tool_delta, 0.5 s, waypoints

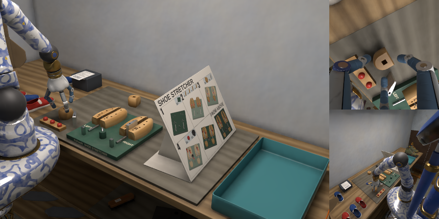R -425 678 1370, 9 98 15, 100 -9 -1, 69, tips 0 -42 147, 37 21 147, -37 22 147. Base. Camera 754, 1 45 89, 100 -3 0

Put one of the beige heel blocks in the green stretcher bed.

R494496537500500501501t500500499i500500500m500500500 B500500500
